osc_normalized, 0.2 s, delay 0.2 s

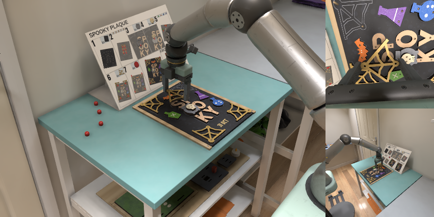R 665 -118 861, 0 0 -100, -100 -1 0, 87. Base. Camera -39 721 1537, 56 -61 -56, -74 -67 -1

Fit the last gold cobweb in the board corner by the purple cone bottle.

[0.133, -0.240, -0.024, -0.001, -0.001, -0.450, -0.43, 0.000, 0.000, 0.000]
